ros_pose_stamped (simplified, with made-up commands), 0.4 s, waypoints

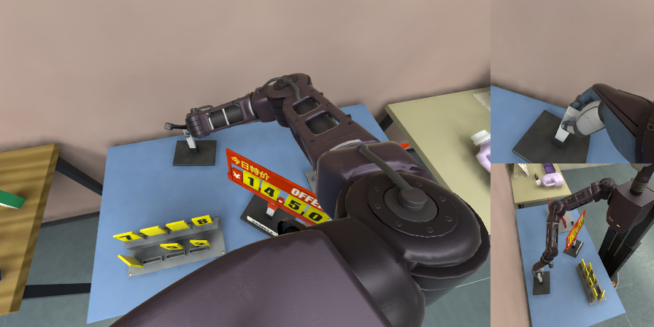R 610 -82 134, 17 35 -92, 89 -46 -1, 9, tips 12 28 105, 17 50 106, 3 49 105, -10 63 102, -23 64 92. Base. Camera 109 -35 735, 42 -24 -88, -50 -87 0
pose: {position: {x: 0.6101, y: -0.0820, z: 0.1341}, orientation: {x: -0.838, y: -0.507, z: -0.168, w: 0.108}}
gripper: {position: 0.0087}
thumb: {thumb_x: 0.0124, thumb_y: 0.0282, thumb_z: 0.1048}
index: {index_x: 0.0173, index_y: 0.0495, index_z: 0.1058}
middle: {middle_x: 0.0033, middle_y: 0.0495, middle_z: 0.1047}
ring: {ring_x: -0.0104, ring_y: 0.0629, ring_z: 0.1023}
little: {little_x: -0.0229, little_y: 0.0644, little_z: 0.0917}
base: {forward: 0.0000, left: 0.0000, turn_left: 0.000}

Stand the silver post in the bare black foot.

pose: {position: {x: 0.6100, y: -0.0820, z: 0.1344}, orientation: {x: -0.838, y: -0.507, z: -0.168, w: 0.108}}
gripper: {position: 0.0166}
thumb: {thumb_x: 0.0122, thumb_y: 0.0234, thumb_z: 0.1044}
index: {index_x: 0.0174, index_y: 0.0543, index_z: 0.1052}
middle: {middle_x: 0.0032, middle_y: 0.0542, middle_z: 0.1047}
ring: {ring_x: -0.0104, ring_y: 0.0680, ring_z: 0.1023}
little: {little_x: -0.0229, little_y: 0.0694, little_z: 0.0917}
base: {forward: -0.0001, left: 0.0000, turn_left: 0.000}
